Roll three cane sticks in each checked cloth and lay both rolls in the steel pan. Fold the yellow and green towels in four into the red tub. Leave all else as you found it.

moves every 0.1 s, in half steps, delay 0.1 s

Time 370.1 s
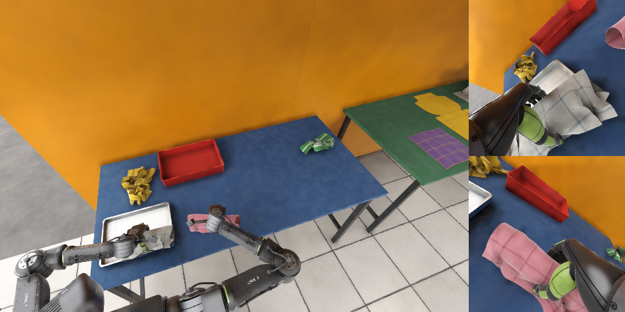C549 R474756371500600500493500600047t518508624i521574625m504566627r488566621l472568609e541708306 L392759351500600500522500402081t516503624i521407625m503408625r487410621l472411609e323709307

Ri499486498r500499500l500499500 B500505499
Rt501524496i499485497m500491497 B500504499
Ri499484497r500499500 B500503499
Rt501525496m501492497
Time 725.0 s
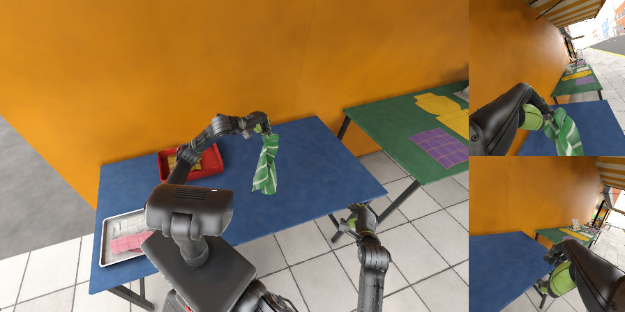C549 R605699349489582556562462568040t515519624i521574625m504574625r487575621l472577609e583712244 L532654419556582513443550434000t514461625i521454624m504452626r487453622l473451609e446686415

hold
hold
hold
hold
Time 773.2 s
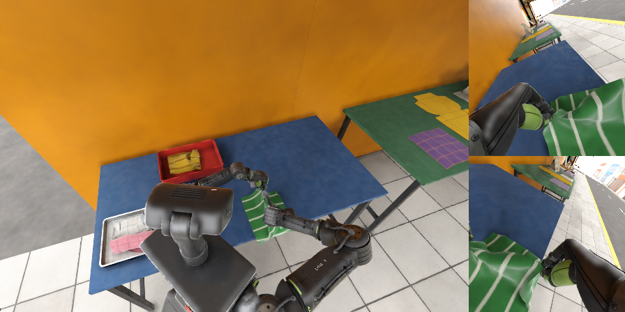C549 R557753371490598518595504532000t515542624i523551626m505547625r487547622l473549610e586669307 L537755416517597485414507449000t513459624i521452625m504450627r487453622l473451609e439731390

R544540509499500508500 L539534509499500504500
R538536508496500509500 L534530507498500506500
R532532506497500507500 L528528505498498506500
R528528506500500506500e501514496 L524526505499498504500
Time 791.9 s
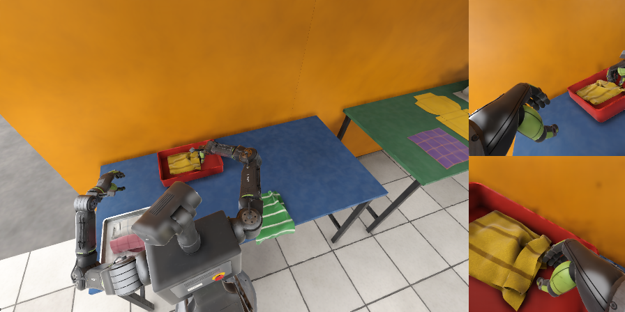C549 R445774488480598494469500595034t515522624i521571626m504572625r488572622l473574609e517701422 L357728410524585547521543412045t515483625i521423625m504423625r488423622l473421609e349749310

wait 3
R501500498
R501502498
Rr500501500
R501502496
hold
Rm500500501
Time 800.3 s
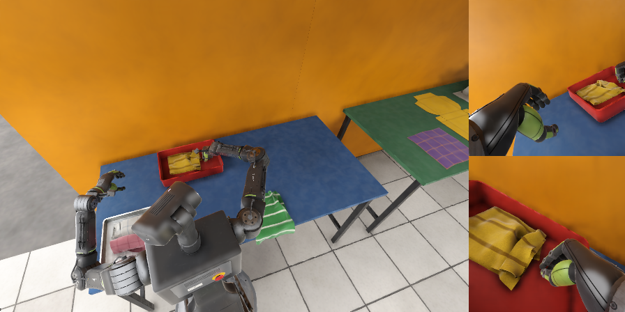C549 R452772484480598494469500595000t514543623i522552625m503550625r488551622l473552609e526699421 L357728410524585547521543412045t515483625i521423625m504423625r488423622l473421609e349749310

Rt500484503i501518504m502491488r501494495l501498499
Rt499470504i500536503m502487469r503484476l507489489
Rt497452500i497546498m503492459r503485456l509482469
Rt501462498i495532496m501501465r501494455l505488456
Rt501471495i495522494m499506479r499505469l500498466
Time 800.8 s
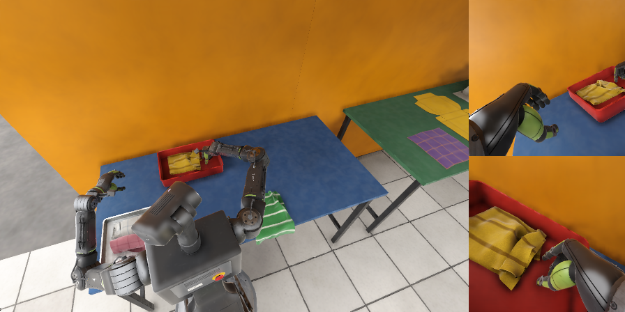C549 R452772484480598494469500595043t512507627i521592628m507538589r491534588l480536589e526699421 L357728410524585547521543412045t515483625i521423625m504423625r488423622l473421609e349749310

Rt502487497i496509497r499506486l499503482
Rl500502495
Ri498501500m500501499
Rt501500500l500500498
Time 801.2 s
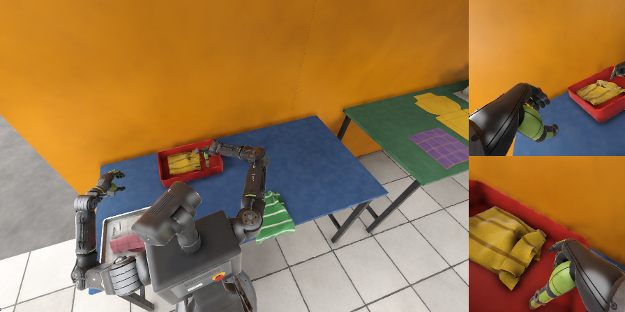C549 R452772484480598494469500595072t514488623i516606624m506543575r490540567l479538563e526698421 L357728410524585547521543412045t515483625i521423625m504423625r488423622l473421609e349749310

R501498498t500503501i499496501l500501497
R498498499499500502500t501512502i500488502
R497496503499500504500t500516501i500488501
R493494506500500506500i500491500
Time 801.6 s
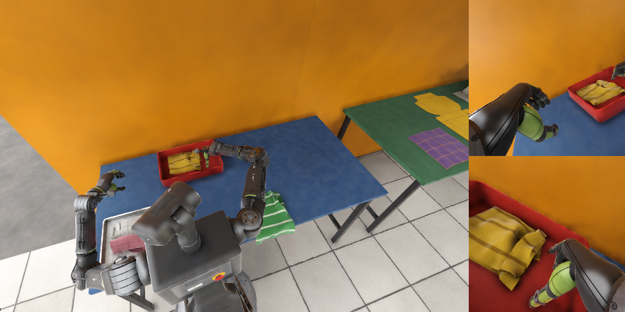C549 R451772484480598494469500595065t515491624i515599626m506544575r490540566l479539560e526699421 L357728410524585547521543412045t515483625i521423625m504423625r488423622l473421609e349749310

R490492509500500506500t500509499
R489492511497500507500t500512500i500493499
R489492511497500507500t500515500i500491499
R490492509497500507500t500513500i500490499
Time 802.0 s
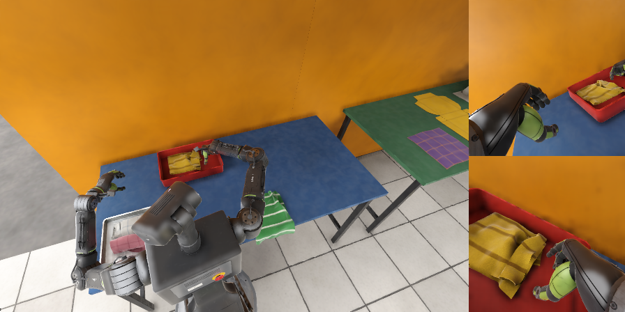C549 R449771486475597492469500595044t515507624i515589626m506544575r490540566l479539559e525700421 L357728410524585547521543412045t515483625i521423625m504423625r488423622l473421609e349749310

R491492507498500506500t500504500i500488500
R494494504500500504500t500501500i500495500
R497496503500500504500t500501500i500495500
R499496502499500502500t500502500i500497500
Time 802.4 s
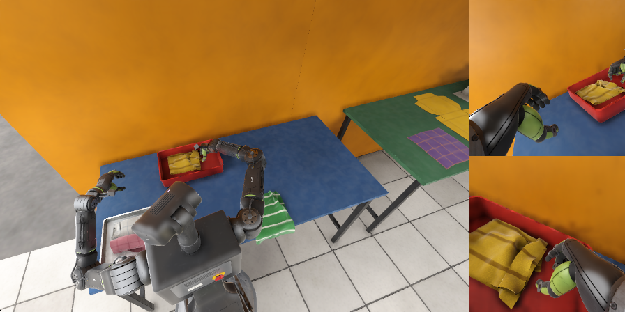C549 R446770488471595491469499595027t515518624i515576625m506544575r490540566l479539559e523702421 L357728410524585547521543412045t515483625i521423625m504423625r488423622l473421609e349749310

Ri500496500m500500499
R501498498i500499500
Rt500506499i500495499
Rt500501500i499500500
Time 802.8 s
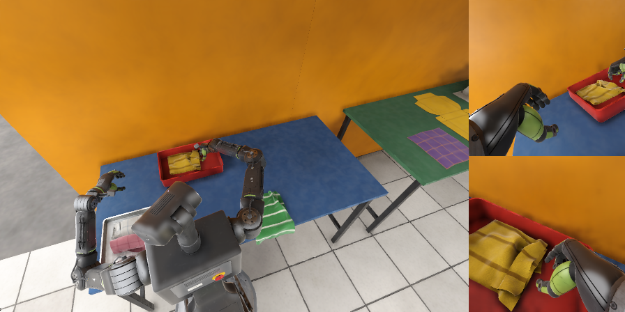C549 R446770488470595491469500595024t515519624i515573625m506543574r490540566l479539559e523702421 L357728410524585547521543412045t515483625i521423625m504423625r488423622l473421609e349749310

hold
Ri500502501m500500501
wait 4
R500498496498500499500
R498500493496500499500
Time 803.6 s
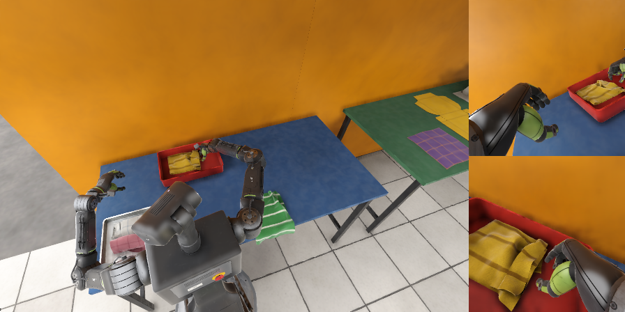C549 R446770488470595490469500595023t515520624i515574626m506543574r490540566l479539559e523702421 L357728410524585547521543412045t515483625i521423625m504423625r488423622l473421609e349749310

R498502489494500498500
R497502486493500497500
R496502488493500497500
R497502490494500498500
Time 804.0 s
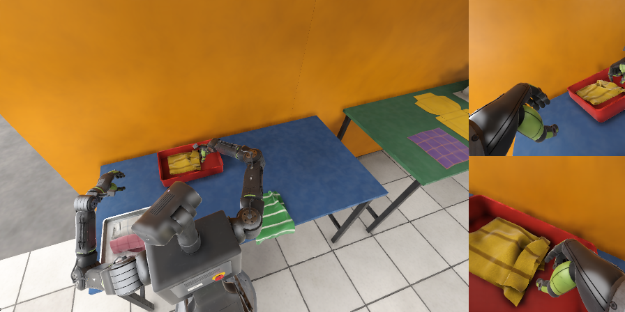C549 R445771486472595486469505595023t515520624i515574626m506543574r490540566l479539559e522702421 L357728410524585547521543412045t515483625i521423625m504423625r488423622l473421609e349749310

R499502491494500498500
R498500493
R500500496
hold
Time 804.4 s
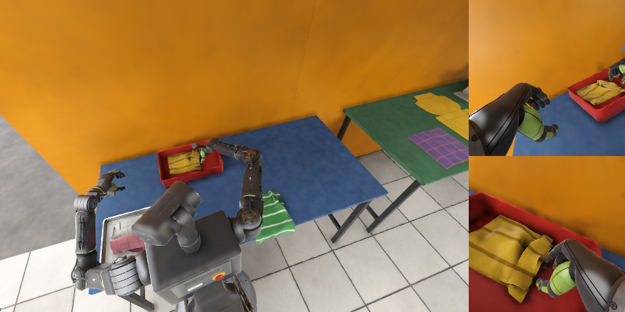C549 R445771485473595483470508595023t515520624i515574626m506543574r490540566l479539559e521702421 L357728410524585547521543412045t515483625i521423625m504423625r488423622l473421609e349749310

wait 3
R501500498
R501502498
R501502496
R501502496
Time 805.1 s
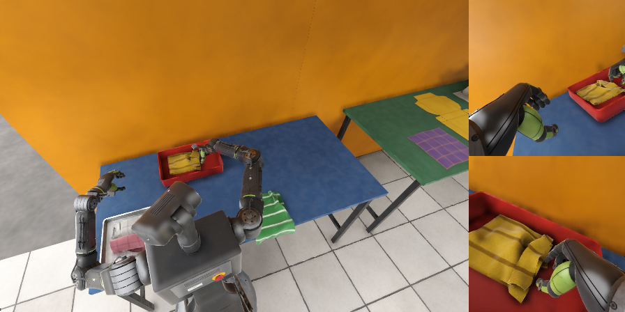C549 R445772485473595483470508595023t515520624i515574626m506543574r490540566l479539559e521703421 L357728410524585547521543412045t515483625i521423625m504423625r488423622l473421609e349749310

hold
R499502497
hold
R501502498
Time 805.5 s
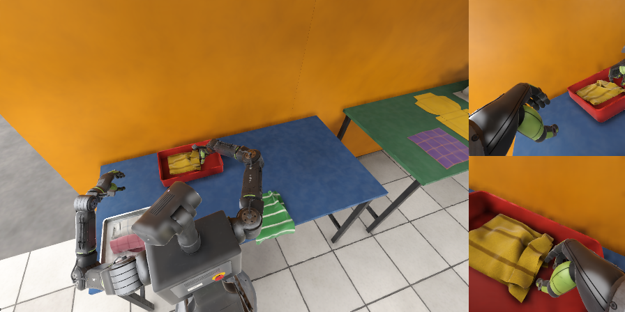C549 R445773484473595483470509595023t515520624i515574626m506543574r490540566l479539559e520703421 L357728410524585547521543412045t515483625i521423625m504423625r488423622l473421609e349749310

R501500498
R501500498
hold
R501498498
hold
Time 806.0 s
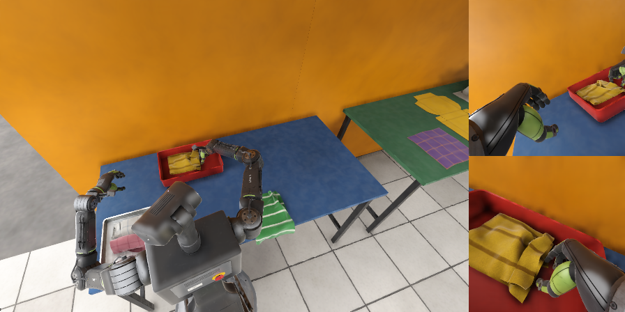C549 R444774484473595483470508595023t515520624i515574626m506543574r490540566l479539559e520704421 L357728410524585547521543412045t515483625i521423625m504423625r488423622l473421609e349749310

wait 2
R501500498
R501502498
R501502498
R501502498
hold
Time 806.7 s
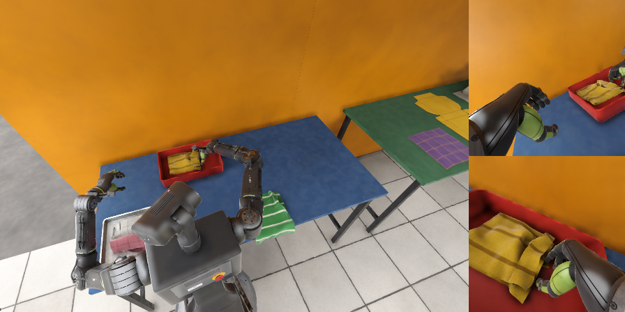C549 R444774485473595483470508595023t515520624i515573626m506543574r490540566l479539559e520704421 L357728410524585547521543412045t515483625i521423625m504423625r488423622l473421609e349749310

R503502497
R503504497i499500500
hold
Ri499500499
R501502496498500499500
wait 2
R503502497
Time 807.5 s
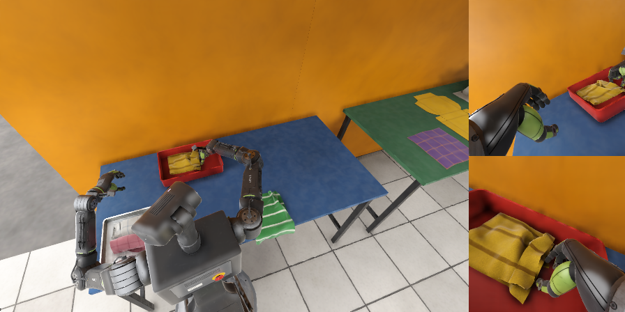C549 R444774484473595483470508595023t515520624i515573625m506543575r490540566l479539559e520704422 L357728410524585547521543412045t515483625i521423625m504423625r488423622l473421609e349749310

hold
R504502495i499500501
R505502491
R507502488i500500501
R507504488
R507504488i500498500
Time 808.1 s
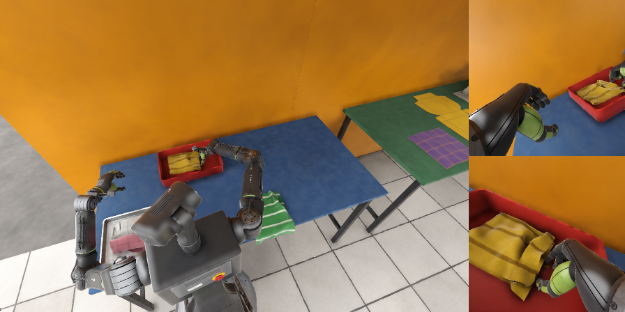C549 R445774483473595483470508595023t515520624i515575626m506543575r490540566l479539559e521704421 L357728410524585547521543412045t515483625i521423625m504423625r488423622l473421609e349749310

R508504486
R508504486
R508504486i500498500
R508504486
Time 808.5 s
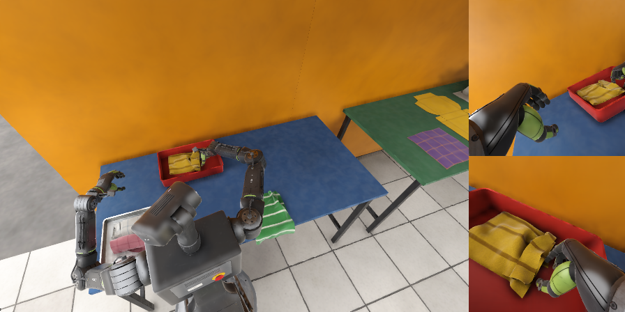C549 R446774481473595483470508595023t515520624i515574626m506543574r490540566l479539559e524703421 L357728410524585547521543412045t515483625i521423625m504423625r488423622l473421609e349749310

R508504486i500498500
R508504486
R508504486
R506504490
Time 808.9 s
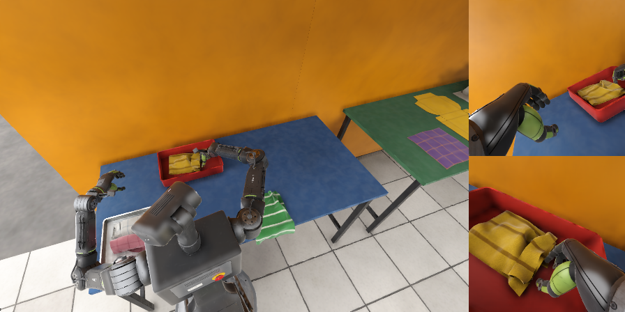C549 R447774479473595483470508595023t515520624i515573626m506543575r490540566l479539559e525702421 L357728410524585547521543412045t515483625i521423625m504423625r488423622l473421609e349749310

R505504493
hold
Ri499498499
hold
R503502497t500503500i500496500
R507498498t501509499i501491499m500500498r500500498l500500499
R510496502t500503499i500498500m500500499r500500499l500501500
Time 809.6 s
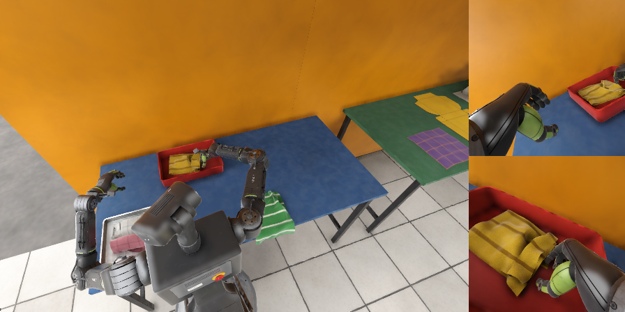C549 R447774478473595483470508595022t515521624i515571625m506543574r490540566l479539559e526702421 L357728410524585547521543412045t515483625i521423625m504423625r488423622l473421609e349749310

R510492506t501511498i501490498m500500498r500500498l500501499
R509492510501500503500t499499501i499502501m500500501r500500501l500500501
R508494514504500506500
R505496515504502506500i499505501
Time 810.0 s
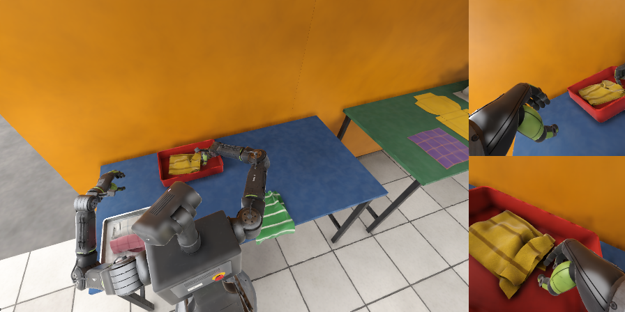C549 R449773480473595483469508595009t516529623i516564624m506543573r490540565l479540559e527702420 L357728410524585547521543412045t515483625i521423625m504423625r488423622l473421609e349749310

R502496516504502506500t500498500
R501498515504500506500
R501498515504500506500
R499498514502500505500
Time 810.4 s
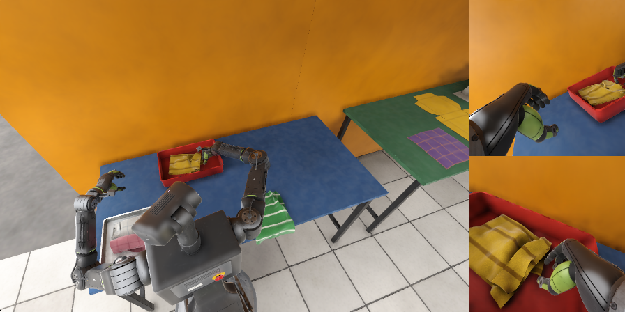C549 R449773483468594486470504595016t515525624i515569625m506543574r490540566l478539560e528704420 L357728410524585547521543412045t515483625i521423625m504423625r488423622l473421609e349749310

R498498512502500505500
R499498508
R500496506
R499496504501500503500
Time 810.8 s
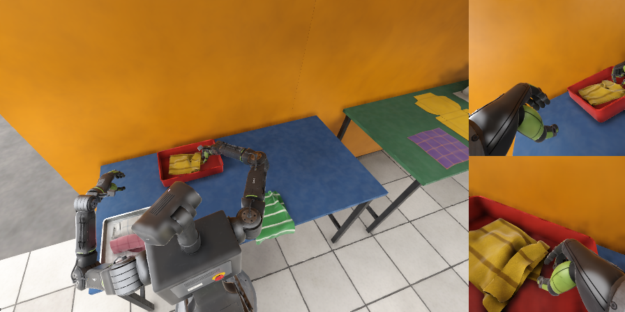C549 R449773487465593487470501595016t515525624i515569625m506543574r490540566l478539560e527706420 L357728410524585547521543412045t515483625i521423625m504423625r488423622l473421609e349749310

R500498500
hold
hold
hold
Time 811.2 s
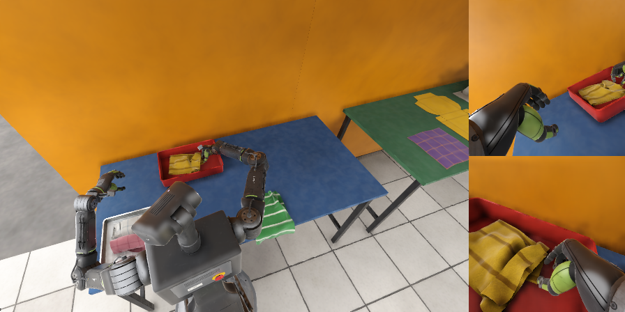C549 R448773487464593488470501595016t515525624i515569625m506543574r490540566l478539560e527706420 L357728410524585547521543412045t515483625i521423625m504423625r488423622l473421609e349749310

R499498497500502500500
R495498496500504500500
R491498495500506500500
R490498494502508501500
R491498495503508499500
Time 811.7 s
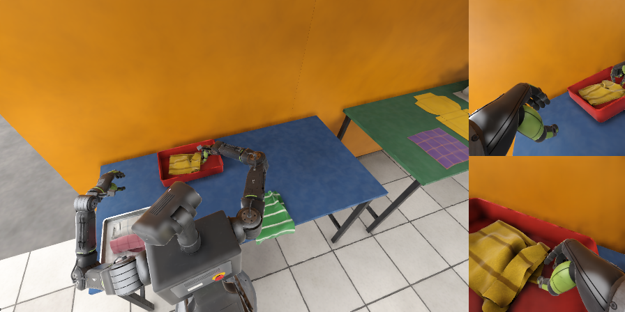C549 R447773487464593489473501596016t515525624i515569625m506543574r490540566l478539560e526705421 L357728410524585547521543412045t515483625i521423625m504423625r488423622l473421609e349749310

R493500495501506498500
R496500494500506500500
R498500495e493492502
R499498497
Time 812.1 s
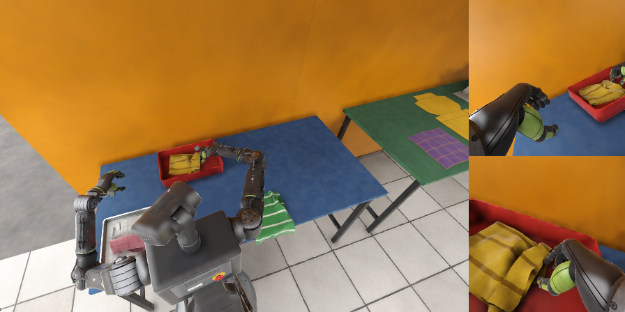C549 R445774486464593491477500597016t515525624i515569625m506543574r490540566l478539560e525705421 L357728410524585547521543412045t515483625i521423625m504423625r488423622l473421609e349749310

hold
hold
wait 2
R501500498
R501504498
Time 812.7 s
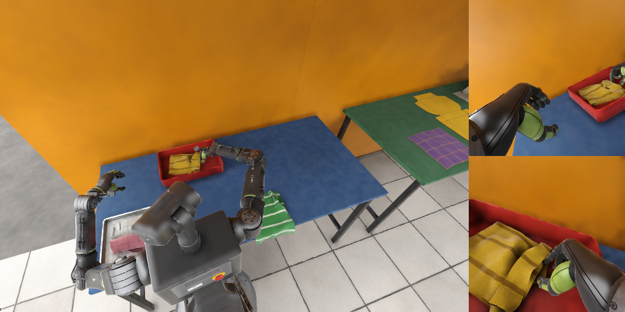C549 R445774486464593492478500597016t515525624i515569625m506543574r490540566l478539560e524704421 L357728410524585547521543412045t515483625i521423625m504423625r488423622l473421609e349749310

R501504498
R503502499
R503502499
R501504498
R501506498
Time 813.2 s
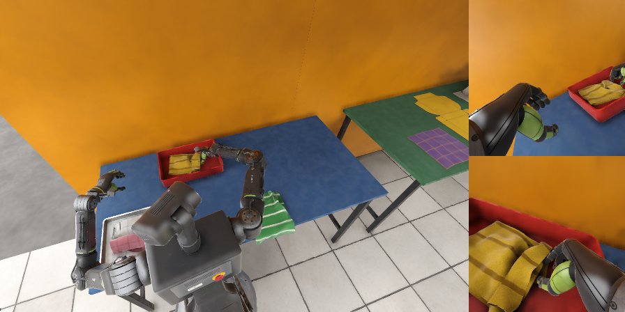C549 R445775486464593492478500597016t515525624i515568625m506543574r490540566l478539560e524704421 L357728410524585547521543412045t515483625i521423625m504423625r488423622l473421609e349749310

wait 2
Rt499500500
hold
Ri500501500
hold
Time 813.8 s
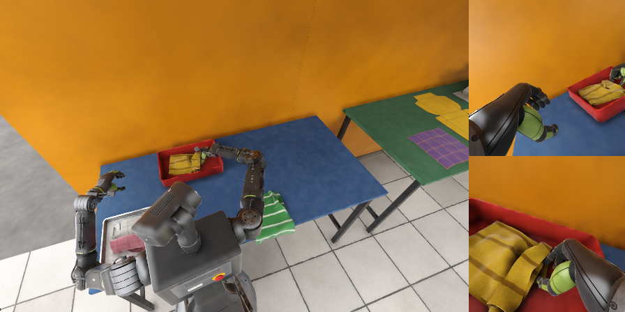C549 R445775486464593492478500598016t515525624i515569625m506543574r490540566l478539560e524705421 L357728410524585547521543412045t515483625i521423625m504423625r488423622l473421609e349749310

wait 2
Rt500505500i500496500
hold
Ri500496500
Rt499505500i500496500
Ri500496500
Rt499504500i500496500
